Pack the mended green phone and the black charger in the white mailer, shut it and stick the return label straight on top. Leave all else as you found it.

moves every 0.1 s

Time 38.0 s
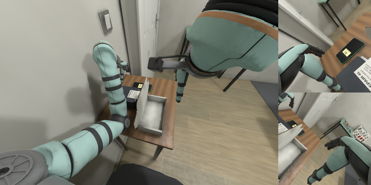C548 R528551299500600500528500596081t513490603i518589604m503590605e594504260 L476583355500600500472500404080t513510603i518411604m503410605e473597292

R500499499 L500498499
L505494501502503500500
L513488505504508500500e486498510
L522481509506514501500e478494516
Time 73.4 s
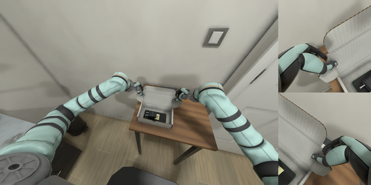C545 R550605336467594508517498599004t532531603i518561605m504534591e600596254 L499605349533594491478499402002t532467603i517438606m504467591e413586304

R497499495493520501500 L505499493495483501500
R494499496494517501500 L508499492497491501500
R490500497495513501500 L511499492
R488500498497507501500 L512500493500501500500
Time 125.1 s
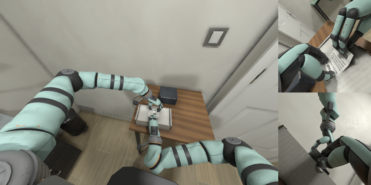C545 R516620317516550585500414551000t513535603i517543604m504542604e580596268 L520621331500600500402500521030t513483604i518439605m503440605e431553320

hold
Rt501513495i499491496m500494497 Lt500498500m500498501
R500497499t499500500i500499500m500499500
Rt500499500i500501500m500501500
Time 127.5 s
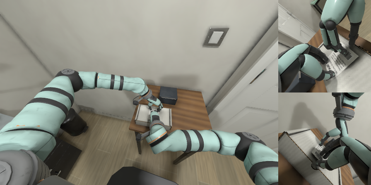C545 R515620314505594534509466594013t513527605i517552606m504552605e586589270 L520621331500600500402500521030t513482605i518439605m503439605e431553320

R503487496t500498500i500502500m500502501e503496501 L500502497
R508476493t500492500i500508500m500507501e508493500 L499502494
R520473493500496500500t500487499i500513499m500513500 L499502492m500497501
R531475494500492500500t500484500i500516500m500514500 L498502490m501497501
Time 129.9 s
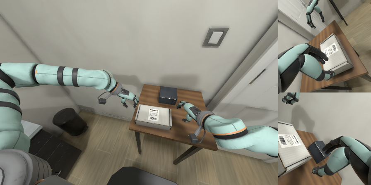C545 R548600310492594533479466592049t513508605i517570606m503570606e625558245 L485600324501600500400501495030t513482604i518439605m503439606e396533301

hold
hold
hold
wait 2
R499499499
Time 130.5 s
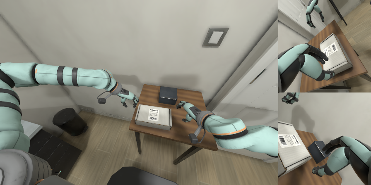C545 R548600310492594533479466592049t513508605i517570606m503570606e625558245 L485600324500600500400500495030t513482604i518439605m503439606e396533301

hold
hold
hold
hold
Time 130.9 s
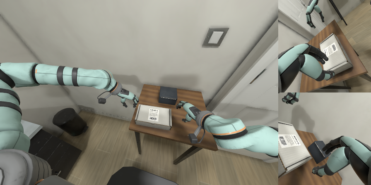C545 R548600310492594533479466592049t513508605i517570606m503570606e625558246 L485600324500600500400500495030t513482604i518439605m503439606e396533301

hold
hold
hold
hold
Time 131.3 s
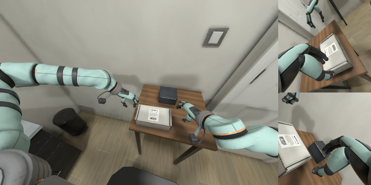C545 R548600310492594533479466592049t513508605i517570606m503570606e625558246 L485600324500600500400500495030t513482604i518439605m503439606e396533301

done
